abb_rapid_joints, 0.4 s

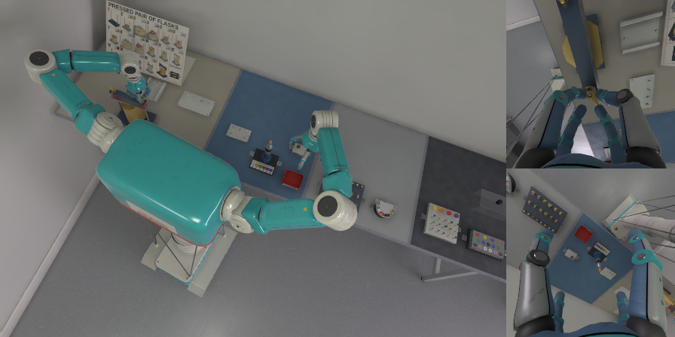R joints -16 134 31 112 -47 82 122, 338 -363 1281, 0 0 -100, 0 100 0, 126, tips 0 -73 123, 72 0 123, 0 72 123, -72 0 123. L joints 51 96 -56 132 -87 78 90, 313 383 1083, -1 0 -100, 76 65 -1, 22, tips 0 18 123, 17 0 124, 0 -18 124, -18 0 123. Torso joints 582. Base. Camera -293 -350 2419, 38 10 -92, 47 -88 10
T_ROB_R: MoveAbsJ [-15.9,134.3,30.5,111.8,-46.8,81.8,122.3], vmax, fine, tool0;
T_ROB_R: g_MoveTo 126.1;
T_ROB_R: Set_thumb [0.0,-72.6,123.2];
T_ROB_R: Set_index [72.4,0.0,123.3];
T_ROB_R: Set_middle [0.0,72.4,123.3];
T_ROB_R: Set_ring [-72.4,0.0,123.3];
T_ROB_L: MoveAbsJ [50.8,95.9,-56.1,132.1,-87.0,78.4,90.2], vmax, fine, tool0;
T_ROB_L: g_MoveTo 22.4;
T_ROB_L: Set_thumb [0.0,17.8,123.1];
T_ROB_L: Set_index [17.3,0.0,123.5];
T_ROB_L: Set_middle [0.0,-17.9,123.6];
T_ROB_L: Set_ring [-17.6,0.0,123.1];
Set_torso [581.7];
Set_base [0.0,0.0,0.0];

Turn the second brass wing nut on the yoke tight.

T_ROB_R: MoveAbsJ [-16.0,134.3,30.5,112.0,-46.9,81.6,122.3], vmax, fine, tool0;
T_ROB_R: Set_index [72.3,0.0,123.3];
T_ROB_R: Set_ring [-72.3,0.0,123.3];
T_ROB_L: MoveAbsJ [50.7,95.6,-57.6,132.0,-88.1,77.3,129.0], vmax, fine, tool0;
T_ROB_L: g_MoveTo 22.2;
T_ROB_L: Set_thumb [0.0,17.7,122.5];
T_ROB_L: Set_index [17.3,0.0,122.9];
T_ROB_L: Set_middle [0.0,-17.0,123.4];
T_ROB_L: Set_ring [-17.5,0.0,123.1];
Set_torso [582.8];
